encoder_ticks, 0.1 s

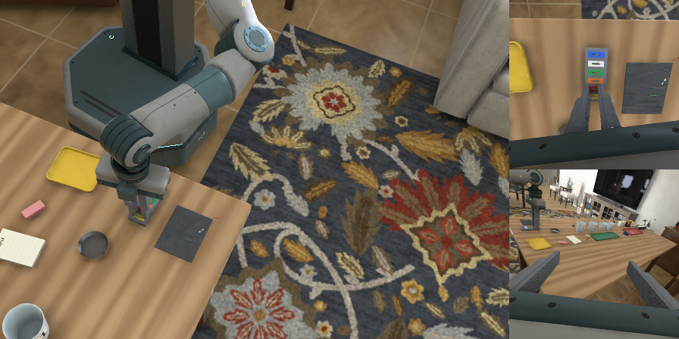R joints 32 26 -19 122 -119 62 -16, 645 -62 226, 56 78 -26, 83 -55 13, 128. L joints 53 54 -41 75 -115 100 29, 638 546 24, 0 1 -100, -32 95 0, 16. Torso joints 647. Camera 1008 937 1070, -48 -20 -85, -52 85 10
2408,2346,1834,3436,692,2755,1864,128,2650,2661,1579,2905,736,3188,2373,16,647

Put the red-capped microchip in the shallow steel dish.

2408,2346,1835,3437,692,2755,1865,128,2661,2674,1579,2913,748,3201,2338,10,647
